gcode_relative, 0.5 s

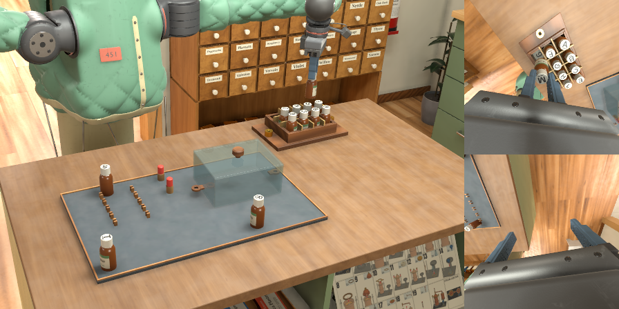R 598 -619 284, 0 0 -100, 0 -100 0, 110. L 528 447 176, 1 0 -100, 63 -78 0, 23. Base. Camera 1794 -727 861, -71 50 -50, 56 83 4

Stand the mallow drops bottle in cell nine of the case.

T1 G91 G1 X0.3 Y-0.1 Z-0.2
T2 G91 G1 X-2.5 Y5.8 Z-26.7 A0.0 B0.0 C0.0 S0.2
